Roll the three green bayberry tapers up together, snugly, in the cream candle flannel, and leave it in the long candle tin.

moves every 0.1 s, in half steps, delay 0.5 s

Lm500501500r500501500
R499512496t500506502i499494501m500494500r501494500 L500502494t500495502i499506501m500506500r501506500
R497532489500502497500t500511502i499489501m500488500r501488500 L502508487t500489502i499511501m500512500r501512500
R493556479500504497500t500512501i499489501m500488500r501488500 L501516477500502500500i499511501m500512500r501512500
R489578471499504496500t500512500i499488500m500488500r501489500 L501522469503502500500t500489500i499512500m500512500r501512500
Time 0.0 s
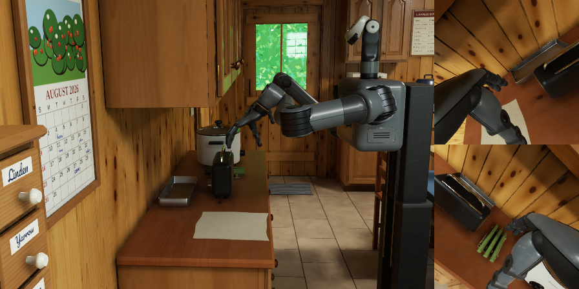C512 R551586793500600500400500501096t517487622i529606624m506607625r482607621e644593785 L525591688500600501600500500096t517513622i529394623m506393625r482393621e559556597

R488596464500504494500t500510500i499488500m500488500r501488500 L501528458503502500500t500490500i499512500m500512500r501512500
R487600460500506494500t500511500i499489500m500488500r501488500 L501532452501504499500t500490500i499511500m500512500r501512500
R487596454500506494500t500513500i499489500m500488500r501488500 L501536446501504499500t500488500i499511500m500512500r501512500
R487592446499506493500t500511500i499490500m500489500r501490500 L501536446503502500500t500489500i499510500m500511500r501510500
R486584433499506493500t500508500i500495500m500495500r500495500 L501536446503502500500t500490500i500505500m500505500r500505500
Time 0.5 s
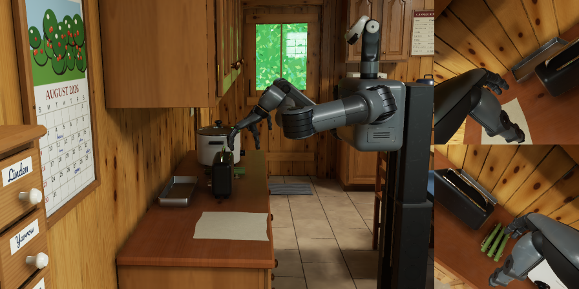C512 R550595791502600500400502502080t517499624i528594625m506595625r483595621e646595783 L525594685500600501600500500081t517502624i528405625m506405625r483405621e560557595

R486574422499504496500t500502500i500497500m500496500r500496500 L501536446503504500500t500501500m500501500r500503500e538500444
R485560412497502500500t500502500 L501536446503504500500t500491499i499507499m500504499
R487546405t500504499i500495499m500497499 L503536445t500499500i500502500m500502500
R487532399497500503500t500501500i500499500m500499500 L503536445501504499500t500494499i500504500m500502500
R488520395496500501500 L503536445503504500500t500501500i500498500m500499500
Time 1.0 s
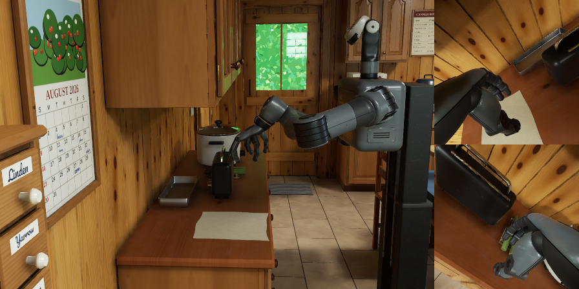C512 R547621778509600499401509508045t517515624i526577625m506577625r485578621e651601777 L525603672500600503600500497047t517486624i526423625m506423625r485423621e567561581

R490514394496500501500 L504534444503504500500i500498500
R488508392497500503500 L506532445
R490506394496500504500 L506532445503502500500
R491504392 L507532444504502499500
R491504392496500501500 L508530442
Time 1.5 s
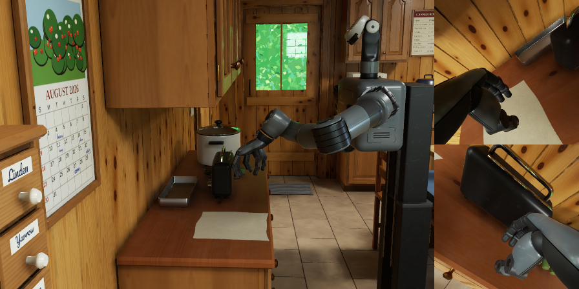C512 R543634753509600497401509509039t517519624i526574625m506574624r485575621e648607770 L526612657500600505600500493038t517480623i526427625m506425624r485424621e578562567

R494504392496500501500 L508530442503500500500e546476470
R495504394496500501500 L508530442503500500500
R497500392496500504500 L511528442504500499500
R498500391496500504500 L511526442504500499500
R501500391496500504500 L513526441
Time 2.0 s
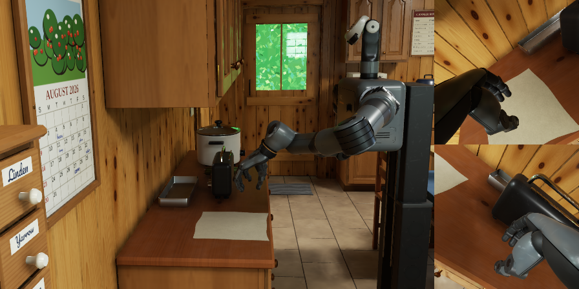C512 R540636724507600494401507509040t517518624i526575625m506575625r485575621e640614761 L527621642501600508600500491040t517481624i526425625m506425624r485424621e592560556

R501498394494500506500 L513524441503500500500
R503498393494500506500e469506450 L514524442504500499500
R502498395496500504500e453498465 L511520448
R502498398496500504500e432490484 L510518455503498500500
R502498415496500504500e431486497 L508514468
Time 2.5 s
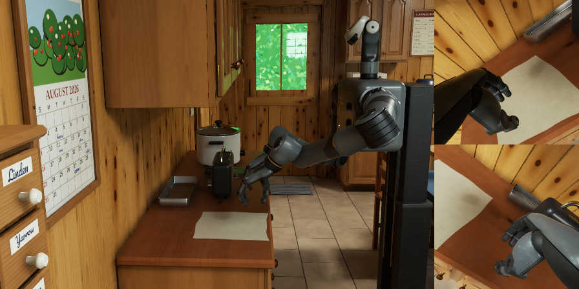C512 R538636695504600491401505510040t517518624i526575625m506575625r485575621e630619748 L530629626501599510600500490040t517481624i526425625m506425624r485424621e604554549

R501500441e443486499 L505512476503500500500
R501500466e466490499 L503506486
R502500487e487496501
hold
hold
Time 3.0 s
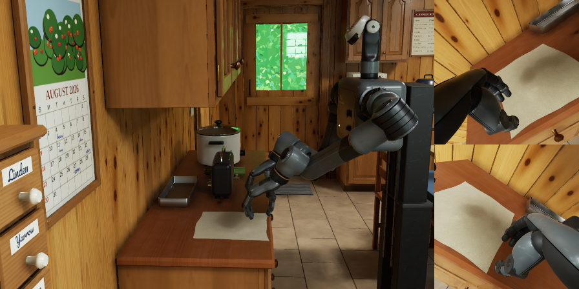C512 R539636666499599488400501510040t517518624i526575625m506575625r485575621e618620737 L533635612501599513600500491040t517481624i526425625m506425624r485424621e614548546

hold
hold
R500514492499500496500 L500514511499500496500
R502530484497500489500e486496497 L501528524499500490500
R502542482499498484500e476492501 L502538531499500484500
